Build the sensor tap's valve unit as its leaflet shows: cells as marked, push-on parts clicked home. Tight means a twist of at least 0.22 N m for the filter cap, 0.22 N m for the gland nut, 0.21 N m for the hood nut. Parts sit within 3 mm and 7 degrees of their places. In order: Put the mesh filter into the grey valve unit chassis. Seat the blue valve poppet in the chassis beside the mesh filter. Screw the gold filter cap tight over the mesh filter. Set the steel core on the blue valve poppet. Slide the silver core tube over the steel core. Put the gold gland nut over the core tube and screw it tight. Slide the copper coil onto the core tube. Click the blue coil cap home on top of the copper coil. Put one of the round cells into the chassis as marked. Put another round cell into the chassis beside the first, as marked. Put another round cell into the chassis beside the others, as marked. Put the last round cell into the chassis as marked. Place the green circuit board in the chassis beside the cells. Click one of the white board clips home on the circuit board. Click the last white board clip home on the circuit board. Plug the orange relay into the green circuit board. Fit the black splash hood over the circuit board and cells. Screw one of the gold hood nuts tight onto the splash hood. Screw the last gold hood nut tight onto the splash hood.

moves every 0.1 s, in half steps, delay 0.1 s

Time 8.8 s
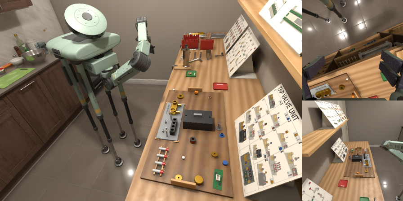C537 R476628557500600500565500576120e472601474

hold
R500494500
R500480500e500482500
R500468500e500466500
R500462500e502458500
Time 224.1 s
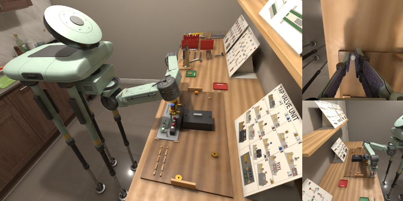C537 R520675507500600500597500477011e507616418

hold
hold
hold
R498482490
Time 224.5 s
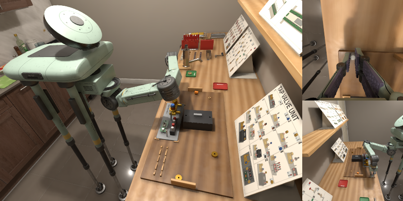C537 R520675507500600500597500477010e507616418

R495460479500498500500
R489434457500494500500
R484420438500490500500
R479422414500488500500
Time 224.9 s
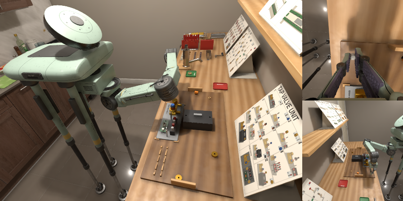C537 R518663499501600501598499481010e502611410

R476442399498486502500
R472468383498484502500
R471488377498484502500e435532400
R470496373498484500500e419528399
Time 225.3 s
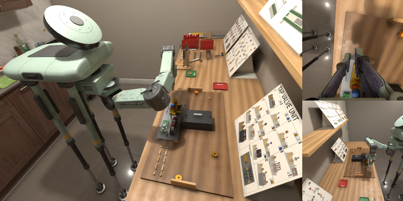C537 R513654476501600501600499491010e489612390

R468496372498482502500e397510404
R468496372498482502500e385504413
R468498372498482500500e372500421
R468504370498482500500e360498432
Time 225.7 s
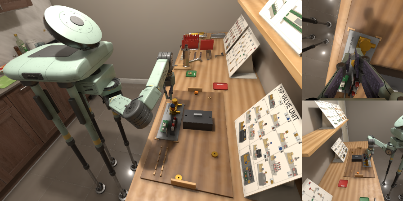C537 R506654449501600501600499504010e465615371

R468510374498482502500e359496447
R475532393498486502500e383510462
R479552414498488500500e412534470
R488556447
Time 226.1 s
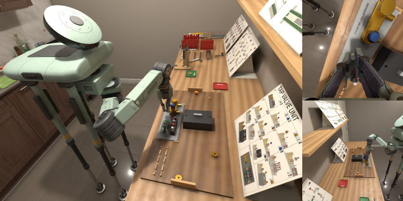C537 R500660426500600501599500515010e440618361

R494542475498496500500
R498524492
hold
hold
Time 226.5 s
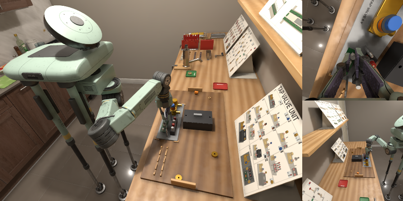C537 R499666423500600500599500517010e437622360

hold
R500502500
R500508500
R500510500
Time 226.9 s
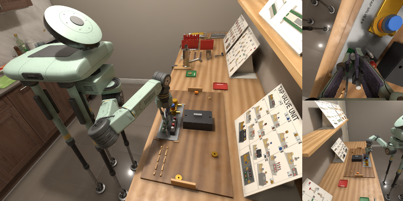C537 R499666423500600500599500517010e437622360

R502508498
hold
R500502500
R500504502
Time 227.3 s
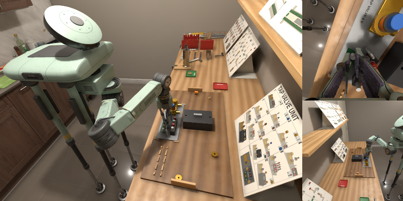C537 R500667423500600500599500516010e437623360

R499504504
R498502502
R498502500
hold
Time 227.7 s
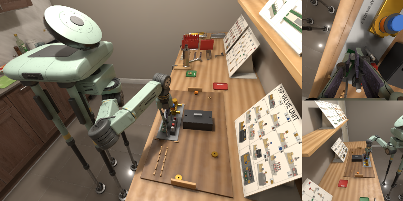C537 R499668423500600500599500516010e437623360

R498502498
R500502498
R500502498
R502502498
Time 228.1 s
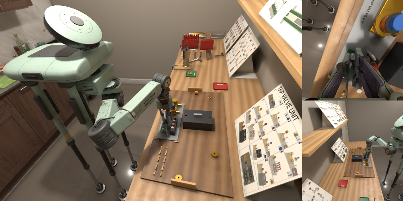C537 R499668423500600500599500517010e437623360

R502502500
R502502500
R500504500
hold
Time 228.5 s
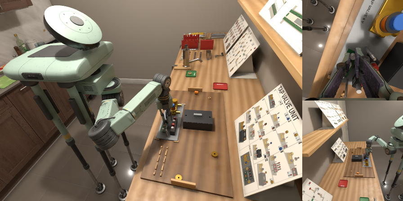C537 R499669423500600500599500517010e437623360

hold
hold
hold
R500504500
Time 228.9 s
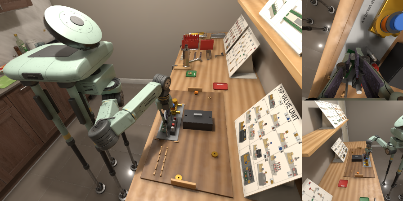C537 R499669423500600500599500517010e437624360

R500508500
R500510500
R500510500
R500514500
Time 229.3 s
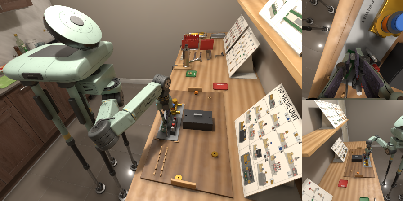C537 R499670423500600500599500516010e437624360

R500516500
hold
hold
R500510500
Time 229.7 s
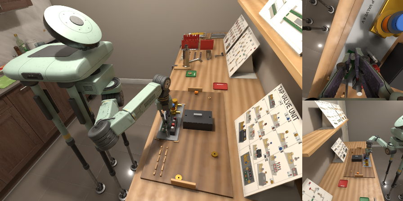C537 R499670423501600500599500516010e437624360

R500506500
R500500500
R502496500
hold
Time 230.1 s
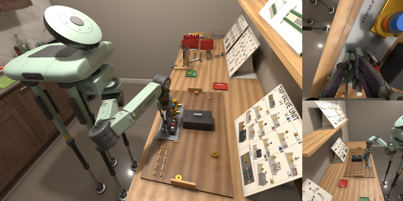C537 R499670423500600500599500517010e437624360

hold
R500500500
hold
hold
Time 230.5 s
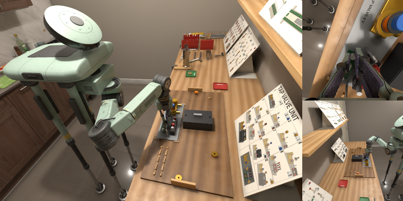C537 R499670423500600500599500516010e437624360

hold
R500500500500500500510
hold
hold
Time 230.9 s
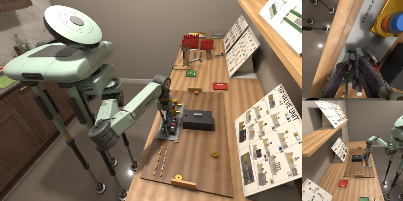C537 R499670423500600500599500516016e437624360

hold
R500494500
R500474500
R500450500e492456510
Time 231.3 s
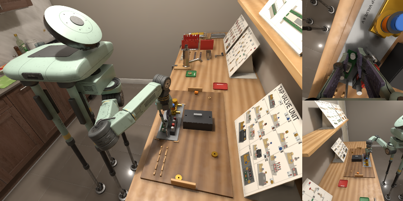C537 R499668423500600500599500516020e437623360

R502430502e487430517
R508420508500496500503e500434520
R527422529500486500500
R548436553500476502500
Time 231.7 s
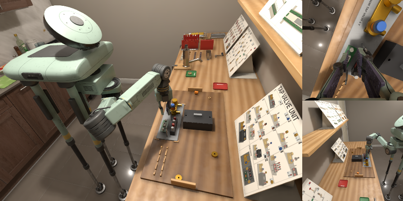C537 R502652426501600500598500521024e439610364

R568468577500466502500
R581498591500458500500
R586516594500456500500
R589518597502456500500
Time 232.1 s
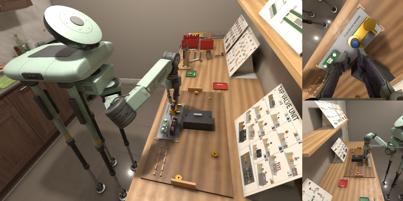C537 R518649443499600500588501547024e464606374

R587520600502456498500
R587520598502456498500
R587520598500456498500
R587522598500454498500
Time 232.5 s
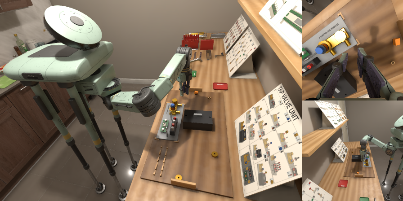C537 R536652463499600500569501572024e487609390

R587524598502456498500
R584530594502458498500
R573542582502462498500
R560552567501468496500
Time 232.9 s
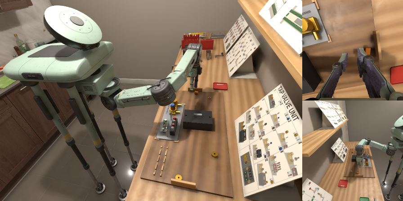C537 R553658483498600500545501590024e503614410

R540554542501480496500
R521544520500490498500
R508526507
hold
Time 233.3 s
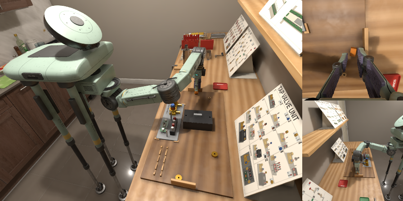C537 R558667489499600500536501593024e507619416

hold
hold
R500502500502502500500
R498504500500512500500
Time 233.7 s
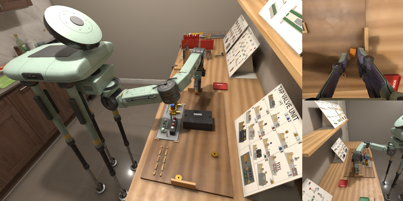C537 R558667489500600500536500593024e507619416

R496508501500520500500
R498510500500516500500
R500512500500510500500
R500512500500508500500
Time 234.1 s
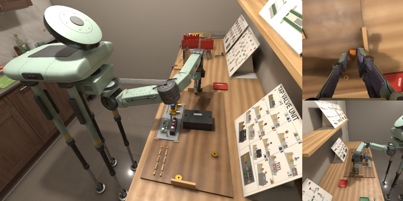C537 R558669489500600500546500589024e507619415

R498512500500506500500
R498512500500504500500
R500512500
R500512500500502500500
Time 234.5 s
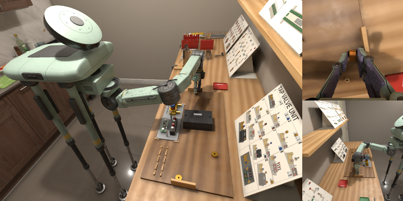C537 R558671489500600500549500587024e507620415

R500512500
R500512500
hold
hold
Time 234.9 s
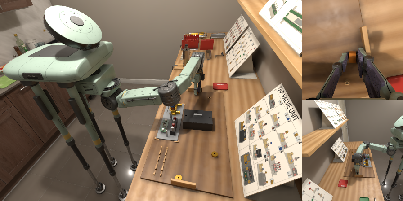C537 R558674489500600500549500587024e507621415

hold
R500500500500500500485
hold
hold
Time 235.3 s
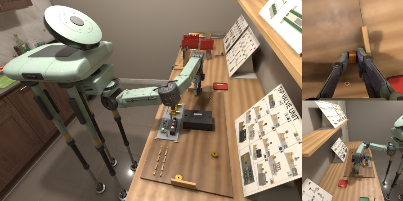C537 R558674489500600500549500587017e507621415

hold
hold
hold
hold
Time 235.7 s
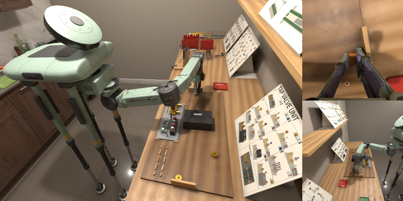C537 R558674489500600500549500587015e507621415

hold
hold
hold
R494480491500504500500
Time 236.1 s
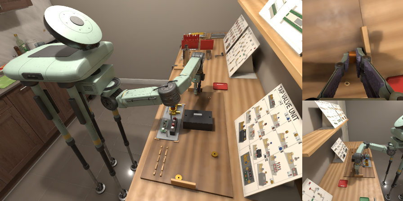C537 R558674489500600500549500587015e507621415

R486458481500508500500
R472430465500518498500
R456418448500528500500
R441422429500536500500
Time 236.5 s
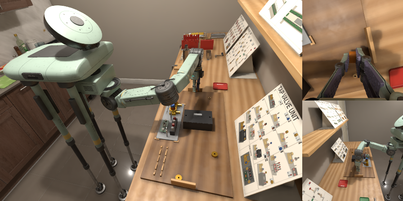C537 R552661482501600500560499580015e502614408

R430442415500544502500
R421462403500550502500e417464410
R418478397499552504500e407470410
R413484394499554504500
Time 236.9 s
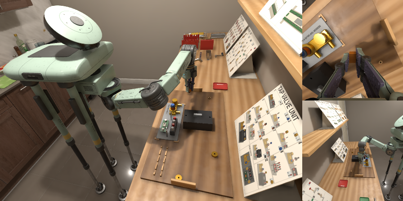C537 R536651463501600500583499555015e485606389

R413486394500556502500
R414486396500556502500
R414488396498554502500
R416490396499554504500
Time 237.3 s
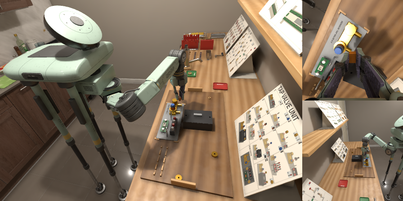C537 R518648440502600500598498518015e460604373

R416494398501554504500
R421514401500552502500
R427538411498546502500
R447556434498534502500
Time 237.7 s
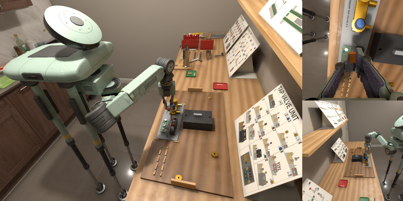C537 R502651420501600500598499482015e433608364

R467560460500520502500
R486554481500510500500
R494544493e489512496
R500524500
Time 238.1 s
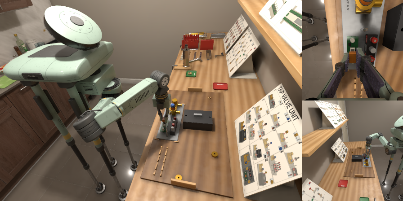C537 R497662415500600500596500472015e425613362

R500508500
hold
hold
hold
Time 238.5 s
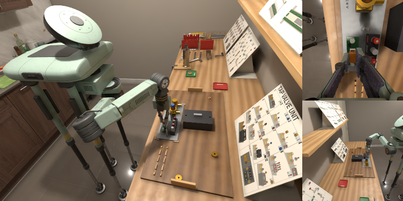C537 R497663415501600500596499472015e425613362

R500504500
R500510500
R500512500
R500512500
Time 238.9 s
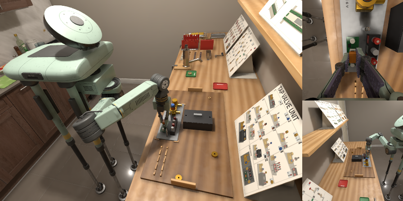C537 R497665415500600500596500472015e425614361

R500510500
R500512500
R500498500
hold
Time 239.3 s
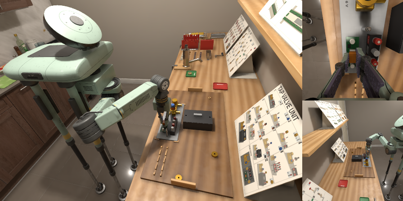C537 R497665415501600500596499472015e425614361

hold
hold
hold
hold
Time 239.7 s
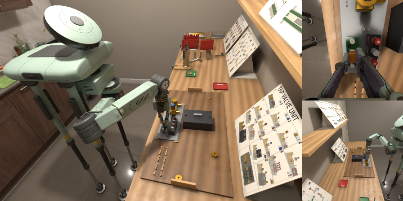C537 R497665415501600500596499472015e425614361

R500504500
R500508500
R500510500
R500512500
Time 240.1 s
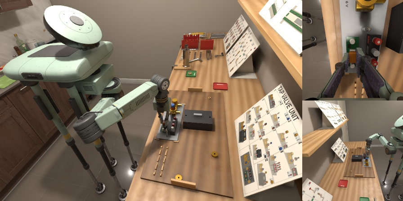C537 R497666415501600500596499472015e425614361

R500516500
R500518500
R500520500500500502500
R500522500
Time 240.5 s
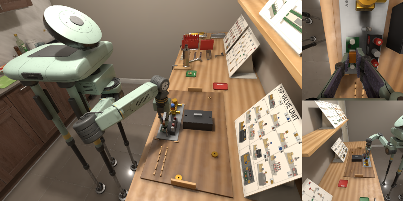C537 R497667415501600500596499472015e425615361

R500518500
hold
R500516500
R500512500
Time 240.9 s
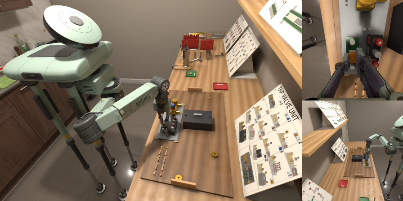C537 R497667415501600500596500472015e425615361

R500506500
R500502500
R500500500
hold
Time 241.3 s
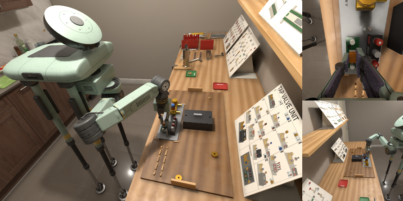C537 R497667415500600500596500472015e425615361

hold
R500500500500500500510
R500500500500500500509
hold
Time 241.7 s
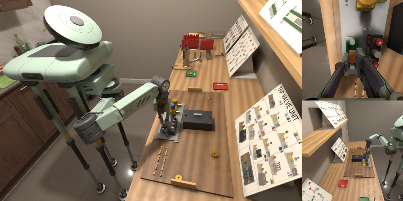C537 R497667415500600500596500472021e425615361

hold
R500490500
R500470500
R510452500500510500508
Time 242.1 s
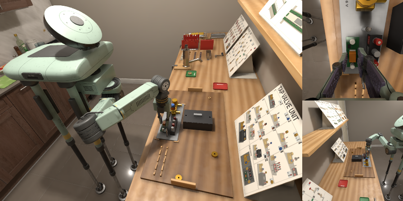C537 R497664415500600500596500472024e425614362

R531440501500530500500
R558448504500554500500e547452520
R581468507500576500500e576470518
R596488508500592500500e593494514
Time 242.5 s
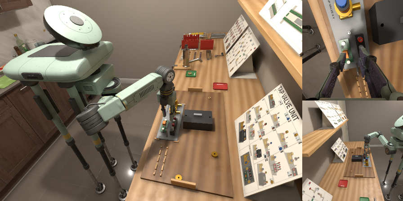C537 R508654415500600500580500440032e434606365

R604498508500600500500e598502518
R606504508500600498500e595504522
R604504508498600498500e590502527
R594504508498592498500e582508527
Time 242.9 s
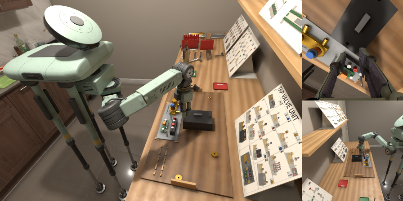C537 R530654417499600500521500402032e454606370

R586504508500582498500e568502528
R562508505500560498500
R539516502500538498500
R518516500499518496500
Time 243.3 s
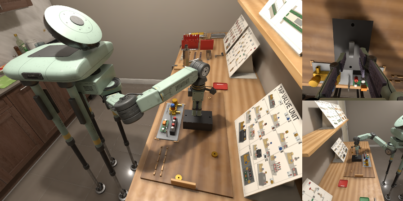C537 R543656418499600500476500403032e466606375

R508510500500508498500
hold
hold
hold
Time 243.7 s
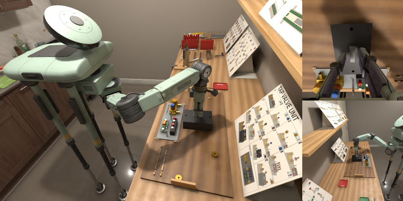C537 R544657418500600500472500404032e466606375

R500510500500496498500
R498518500500492498500
R498524500500494500500
R500522502
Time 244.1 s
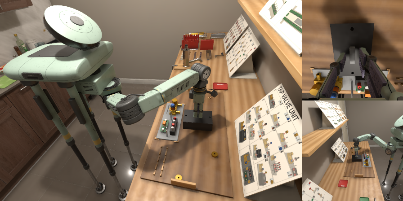C537 R544660418500600500476500403032e466607374

R500514502
hold
hold
R500500500500500500475
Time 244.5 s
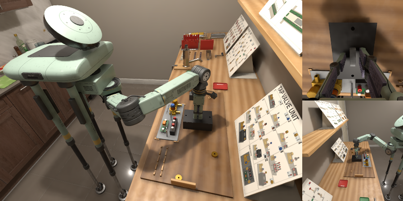C537 R544662419500600500476500403032e466608374

hold
hold
hold
hold
